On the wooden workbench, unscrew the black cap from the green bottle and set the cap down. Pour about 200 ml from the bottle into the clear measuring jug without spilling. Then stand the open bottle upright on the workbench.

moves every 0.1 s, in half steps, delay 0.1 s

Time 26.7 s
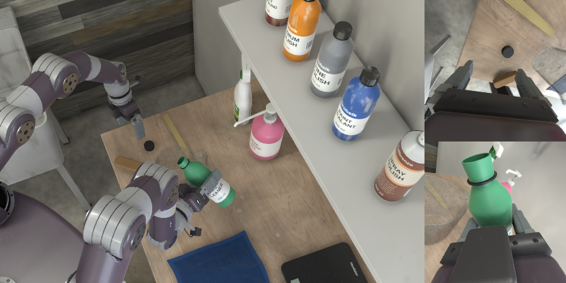C560 R503821410554518582562426475064e472742364 L439848462514596476568474431093e409741434

R505482515486508467500
R504482514487508468500
R504486509490508474500
R501488506491504482500
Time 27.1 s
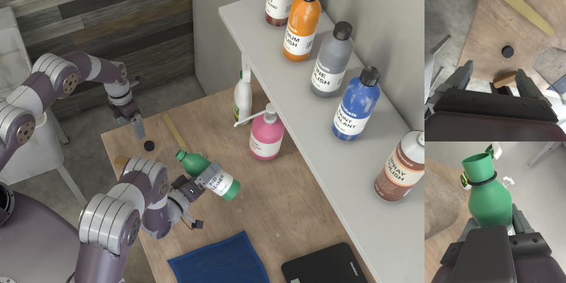C560 R505817414563512577540410481064e466742367 L439848462513596477567474431093e410741434

R502490504494502487500
hold
hold
hold
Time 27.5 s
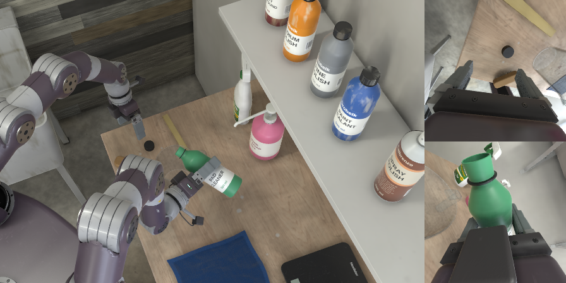C560 R505816415566509575531406484064e465742368 L439848462513596477567474431093e410741434

hold
hold
L500498496
R500498496
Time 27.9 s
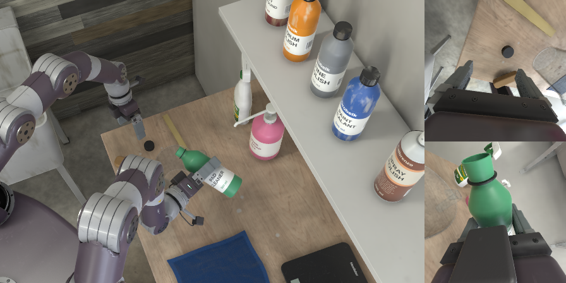C560 R505816415566509575531406484064e465742368 L439848462513596477567474431093e410741434

R500498496499502498500 L500498496
hold
hold
hold
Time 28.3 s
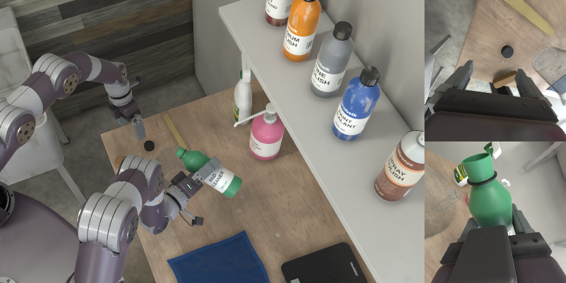C560 R506816415567509574530406484064e464743368 L440848461513596477567474431093e410741434

hold
hold
hold
hold
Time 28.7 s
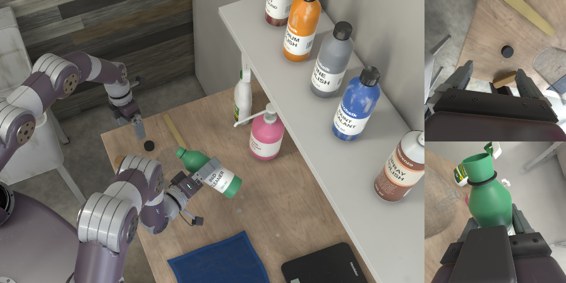C560 R505816415567509574530406484064e464743368 L440848461513596477567474431093e410741434

hold
hold
hold
hold
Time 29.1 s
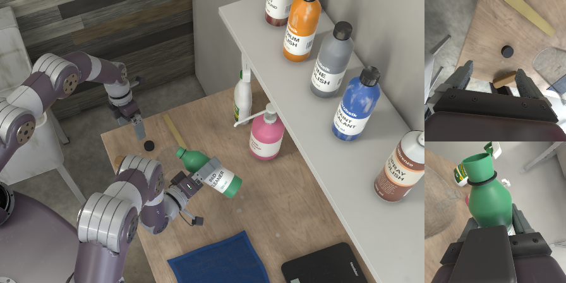C560 R505816415567509574530406484064e464743368 L440848461513596477567474431093e410741434

hold
hold
hold
R500500496497500493500
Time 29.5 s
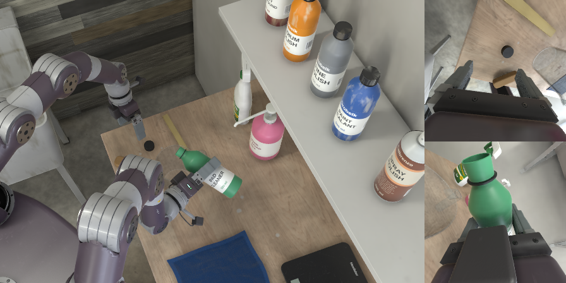C560 R506816415567509574530406484064e464743368 L440848461513596477567474431093e410741434

R502506495493500486500
R502506495492500484500
R501504497493500486500
R499502498494500487500
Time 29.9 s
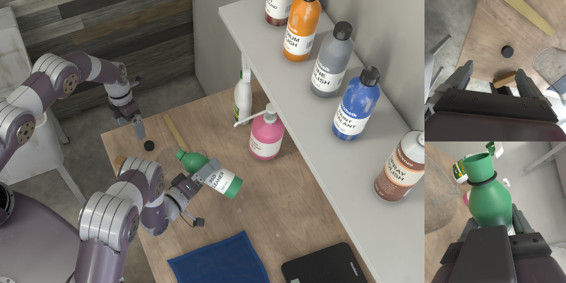C560 R506817414567507574522403488064e465745368 L440848461513596477567474431093e410741434

R499500498495500489500
R500500496496500491500
R500498496496500491500
R501498497497500493500
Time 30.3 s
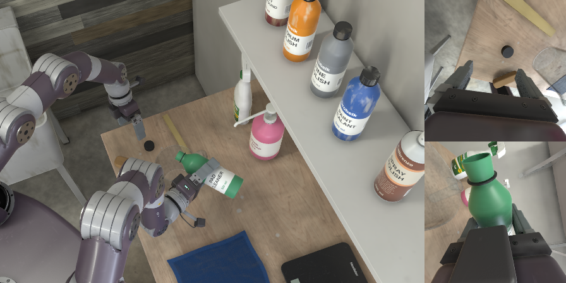C560 R506819414568504573515401493064e464748369 L440848461513596477567474431093e410741434

R499498498497500493500
R498498496497500493500
R498496496497500495500
R499496498499500494500
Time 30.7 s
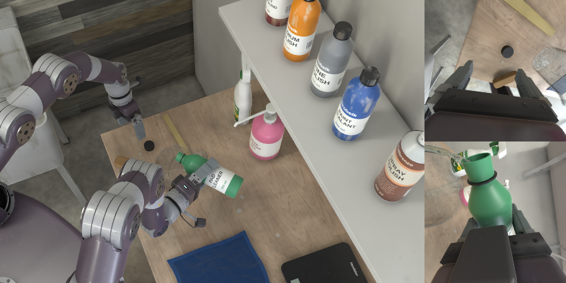C560 R506819414568503573509401495064e464749369 L440848461513596477567474431093e410741434

R499496498499500494500
R499496498498500496500
R501496497498500496500
R500496496498500496500
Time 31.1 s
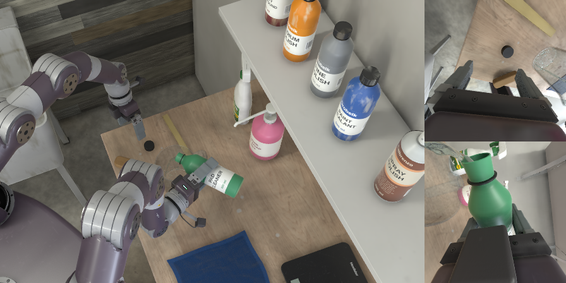C560 R506819415568502573506400497064e464749369 L440848461513596477567474431093e410741434

R498496496498500496500
hold
R499498498499500498500
R499498498498500496500
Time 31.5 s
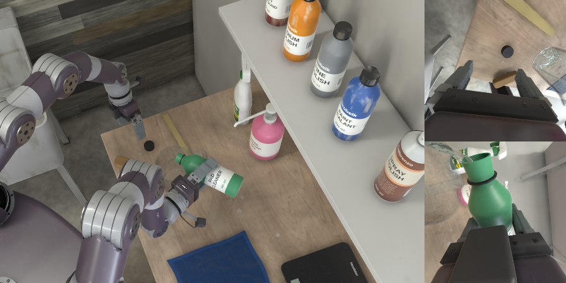C560 R506818414568501573504400498064e464750369 L440848461513596477567474431093e410741434

hold
hold
R499496498499498498500
hold
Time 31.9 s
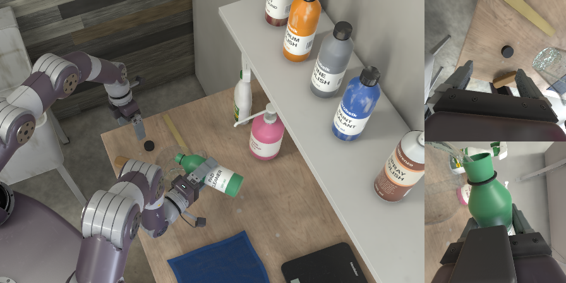C560 R506818415568501573502400499064e464750369 L440848461513596477567474431093e410741434

R500496496
hold
hold
hold
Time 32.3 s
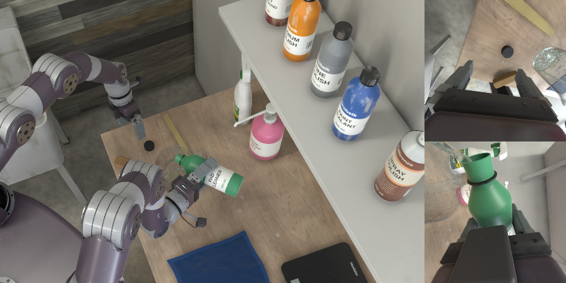C560 R506818414568501574502400499064e465750369 L440848461513596477567474431093e410741434

hold
hold
hold
hold
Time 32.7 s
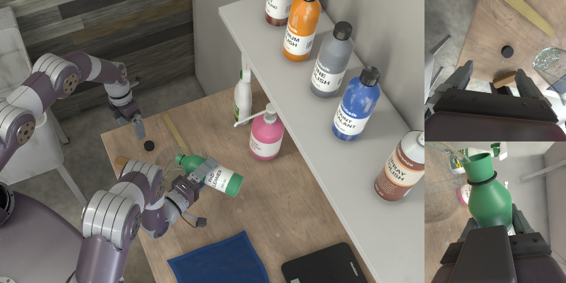C560 R506818414568500574501400499064e465750369 L440848461513596477567474431093e410741434

hold
hold
hold
hold
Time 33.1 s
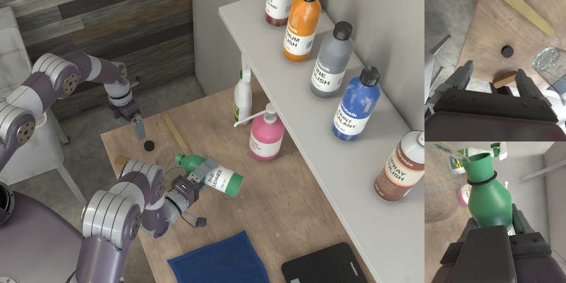C560 R506818414568500574501400499064e465750369 L440848461513596477567474431093e410741434

hold
hold
hold
hold
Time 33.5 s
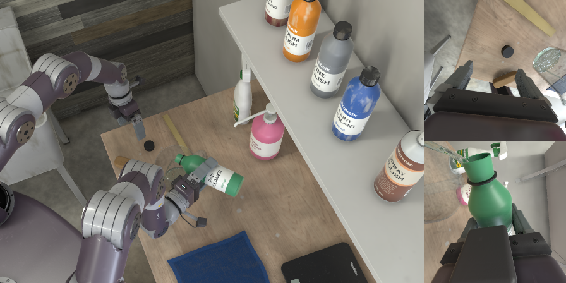C560 R506818414568500574501400499064e465750369 L440848461513596477567474431093e410741434

hold
hold
hold
hold
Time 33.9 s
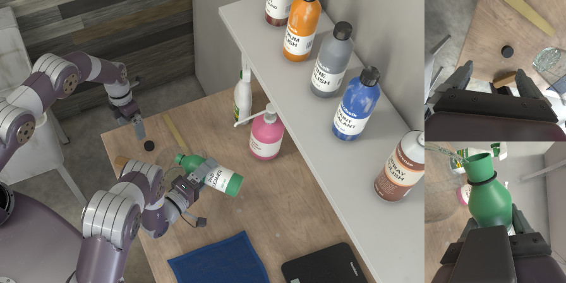C560 R506818414568500574501400499064e465750369 L440848461513596477567474431093e410741434

hold
hold
hold
hold
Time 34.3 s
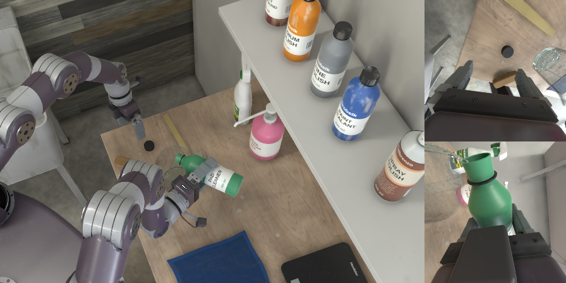C560 R506818414568500574501400499064e465750369 L440848461513596477567474431093e410741434

hold
hold
hold
hold
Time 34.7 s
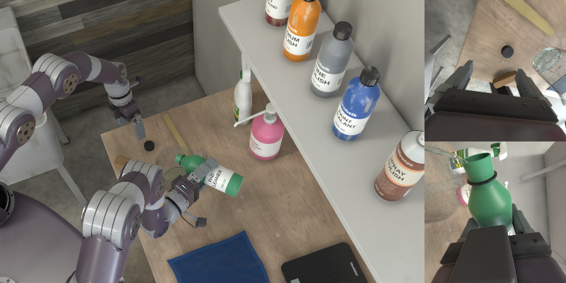C560 R506818414568500574501400499064e465750369 L440848461513596477567474431093e410741434

hold
hold
hold
hold
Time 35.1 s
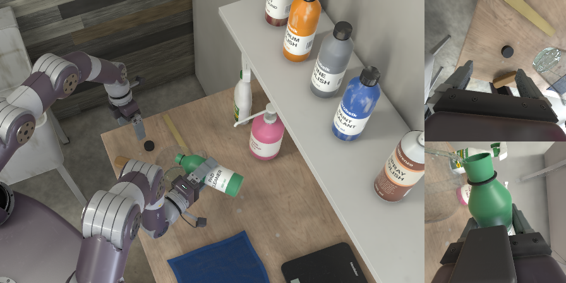C560 R506818414568500574501400499064e465750369 L440848461513596477567474431093e410741434

hold
hold
hold
hold
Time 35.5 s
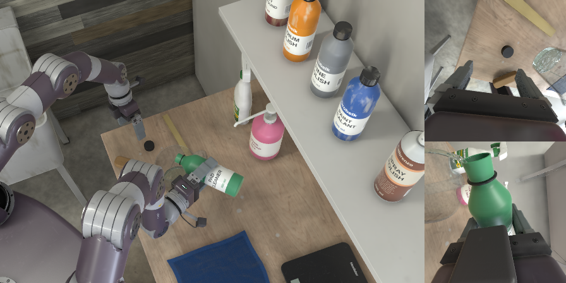C560 R506818414568500574501400499064e465750369 L440848461513596477567474431093e410741434

R499498498499500498500
hold
hold
R499496498499500498500
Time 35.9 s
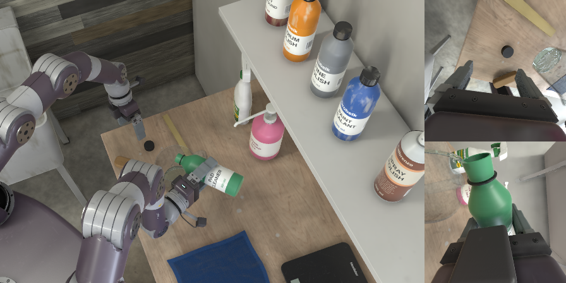C560 R506818415568500574501400500064e464750369 L440848461513596477567474431093e410741434

hold
R500496496501500497500
hold
R499496498499500498500
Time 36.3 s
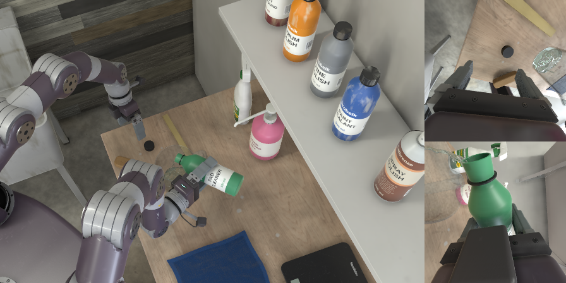C560 R506818415568500574500400500064e464750369 L440848461513596477567474431093e410741434

hold
R499498498499500498500
hold
R500496496499500498500
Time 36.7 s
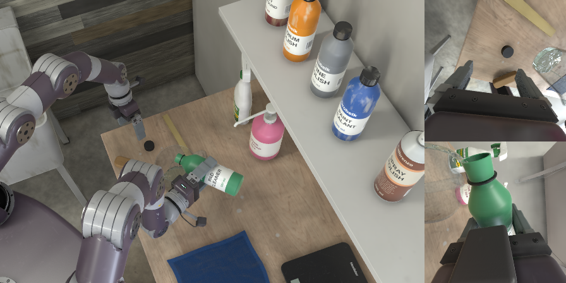C560 R506818415568500574499400501064e464750369 L440848461513596477567474431093e410741434

R498496496498500496500
R499496498
hold
R501496497499500498500
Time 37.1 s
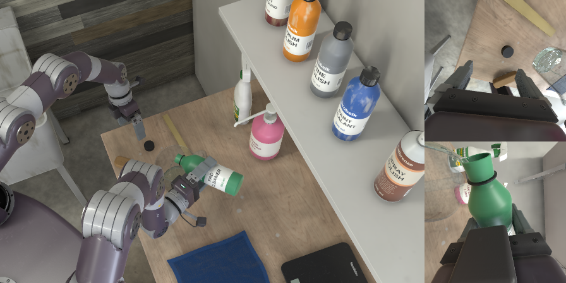C560 R506818415568499574497400502064e464750369 L440848461513596477567474431093e410741434

hold
R498496496499500498500
R499498498500500500500
R501500497506500508500
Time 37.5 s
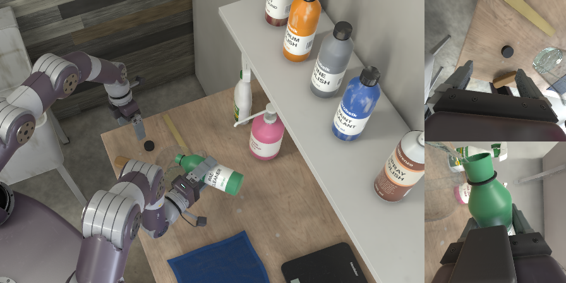C560 R506818415568499574496400502064e464750369 L440848461513596477567474431093e410741434

R500504496510502517500
R500502496512502525500
R500496496514500529500
R499490498515500528500
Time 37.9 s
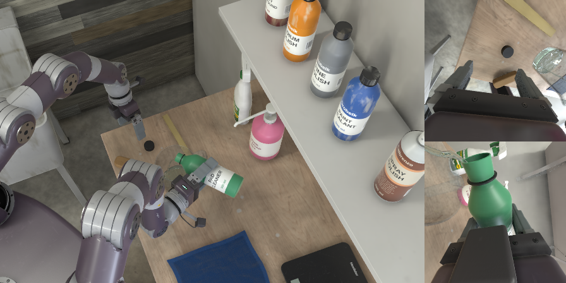C560 R506818414568502573508400496064e464749369 L440848461513596477567474431093e410741434

R497488499515500526500
R497490499508500516500
hold
hold
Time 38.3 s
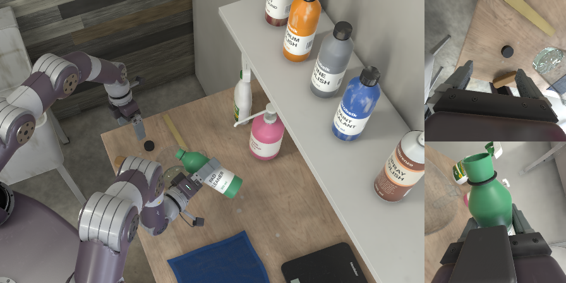C560 R506817415567508574526404486064e464744368 L440848461513596477567474431093e410741434

hold
hold
hold
hold
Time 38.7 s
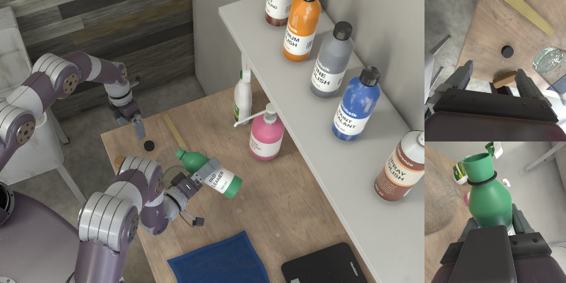C560 R506817415567508574526404487064e464744368 L440848461513596477567474431093e410741434

hold
R501498497
hold
hold
